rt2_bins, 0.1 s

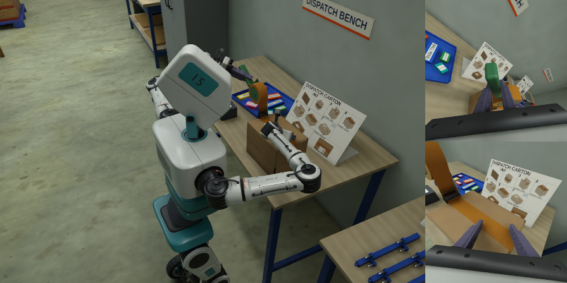R 552 45 1080, 67 40 -62, 51 -86 0, 77. L 555 394 1215, 72 -58 -39, 1 -55 84, 22. Base. Camera -279 -928 2074, 32 70 -64, 90 -44 -3

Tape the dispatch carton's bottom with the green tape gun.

0 128 128 128 128 128 128 101 128 128 128 128 128 128 255 128 128 128
